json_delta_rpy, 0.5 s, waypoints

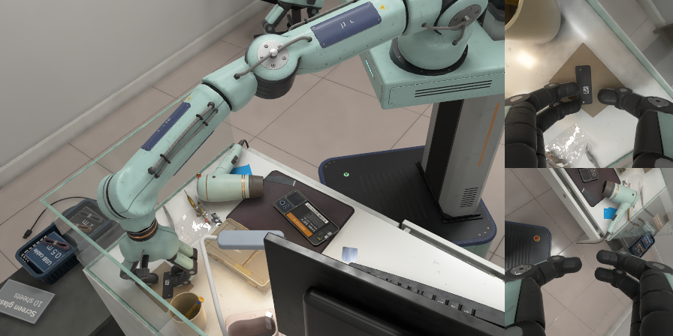R 378 79 225, 30 29 -91, 94 3 33, 20, tips 0 -22 158, 15 20 160, -15 20 160. L 722 556 5, 0 0 -100, 100 1 0, 26, tips 0 25 159, 15 -23 160, -15 -24 160. Camera 476 1134 886, 3 -71 -71, -99 7 -11

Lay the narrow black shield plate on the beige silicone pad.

{"right": {"position": {"x": 0.1, "y": 0.0, "z": 0.0}, "thumb": {"thumb_x": 0.0, "thumb_y": 0.1, "thumb_z": 0.0}, "index": {"index_x": 0.0, "index_y": 0.1, "index_z": -0.7}, "middle": {"middle_x": 0.0, "middle_y": -0.2, "middle_z": -0.1}}, "left": {"position": {"x": -1.6, "y": 0.5, "z": 24.1}, "grip": 0.16, "thumb": {"thumb_x": 0.0, "thumb_y": -0.8, "thumb_z": 0.3}, "index": {"index_x": 0.0, "index_y": 0.0, "index_z": 0.4}, "middle": {"middle_x": 0.0, "middle_y": 1.0, "middle_z": 0.0}}}
